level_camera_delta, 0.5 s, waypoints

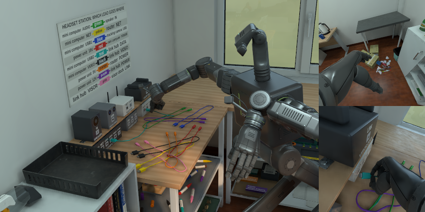R -95 878 2055, -36 92 15, 40 1 92, 0, tips 13 40 107, 19 53 108, 7 45 63, -10 43 56, -22 42 51. L 191 636 1025, -40 91 8, 19 0 98, 96, tips 15 12 123, 21 -106 124, 4 -106 125, -13 -107 122, -28 -104 102. Base. Camera 907, -2 38 92, 100 6 0

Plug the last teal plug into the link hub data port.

R501512497499500500501t505504497i501494496m500499506r500499504l502498504 L500500500500500500500
